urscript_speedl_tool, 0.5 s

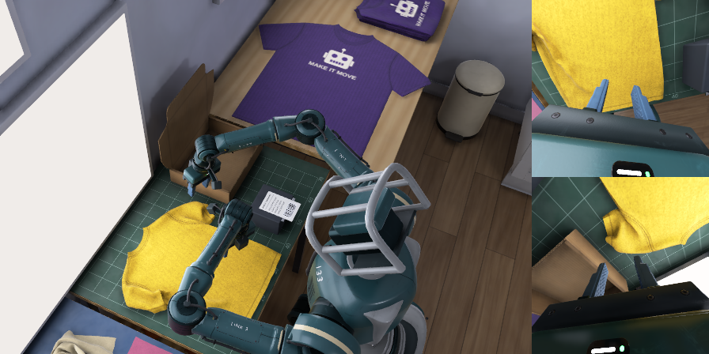R -126 1462 1069, -15 99 4, -71 -8 -70, 47. L -14 1448 844, -8 99 7, 78 2 62, 41. Base. Camera 1579, 5 79 61, 100 -6 0

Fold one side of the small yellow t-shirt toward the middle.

speedl(in_tool([0.001, -0.021, 0.031, 0.04, -0.03, -0.41]), a=5) # right
rq_move(153) # right
speedl(in_tool([-0.057, 0.180, 0.043, 0.01, -0.10, -0.51]), a=5) # left
rq_move(160) # left
set_base([0.000, 0.000, 0.000])
